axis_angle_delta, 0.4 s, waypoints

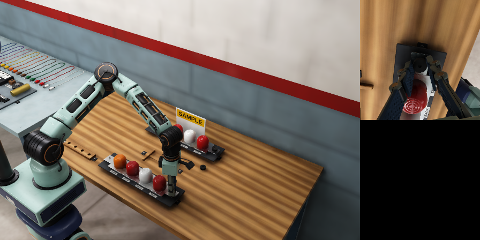R 341 -350 69, 0 0 -100, -90 -44 0, 27. Base. Camera -475 -1001 1190, 65 48 -59, 59 -81 -1

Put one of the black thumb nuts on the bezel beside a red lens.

position: 0.0 0.0 0.0; rotation: -0.01 0.00 1.00 2.2; gripper: 4.2
